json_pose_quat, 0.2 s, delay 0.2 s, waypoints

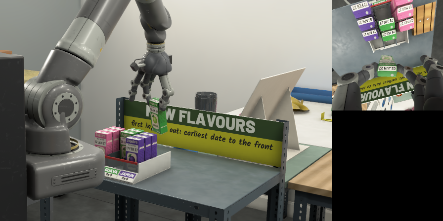R 607 306 223, 11 10 -99, -2 99 10, 44, tips 0 -36 176, 30 95 176, 0 31 178, -30 95 176. Base. Camera -526 -1129 560, 62 76 -20, 78 -63 3
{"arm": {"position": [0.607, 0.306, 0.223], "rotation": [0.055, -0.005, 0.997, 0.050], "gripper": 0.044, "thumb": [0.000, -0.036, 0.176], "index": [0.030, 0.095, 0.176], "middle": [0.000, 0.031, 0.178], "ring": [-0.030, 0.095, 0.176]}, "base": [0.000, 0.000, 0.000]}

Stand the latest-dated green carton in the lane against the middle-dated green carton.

{"arm": {"position": [0.581, 0.334, 0.202], "rotation": [0.066, -0.159, 0.985, 0.026], "gripper": 0.030, "thumb": [0.000, -0.023, 0.173], "index": [0.030, 0.096, 0.176], "middle": [0.000, 0.011, 0.172]}}
